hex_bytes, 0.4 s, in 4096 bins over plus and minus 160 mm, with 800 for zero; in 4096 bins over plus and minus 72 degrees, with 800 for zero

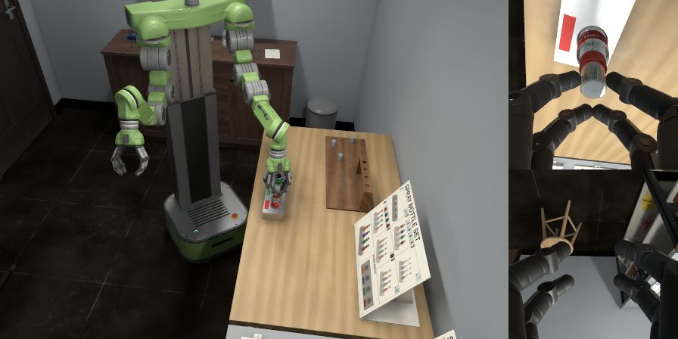R -420 965 1120, -2 87 -50, 100 0 -4, 40, tips 18 -28 146, 18 28 147, -18 28 146, -18 -28 146. L 114 1111 1187, 5 97 -24, 99 -2 14, 21, tips 19 18 145, 18 -19 146, -18 -7 147, -18 7 147. Base. Camera 1254, 1 65 76, 100 -2 0

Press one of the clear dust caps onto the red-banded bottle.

800800800800800800ADE800800800800800800800800800800800800800800800800800800A3A8008B480E8007628078007138038008F5804800800800
